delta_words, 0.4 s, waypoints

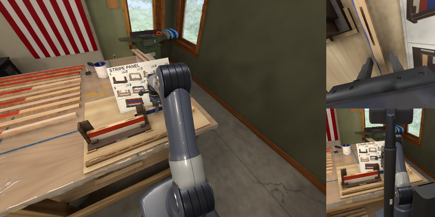R -52 588 601, 0 100 0, -41 0 91, 44. Base. Camera 628, 0 70 71, 100 0 0

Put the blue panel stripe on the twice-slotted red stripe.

R down 3 tipaway 0 close 40 B500500500
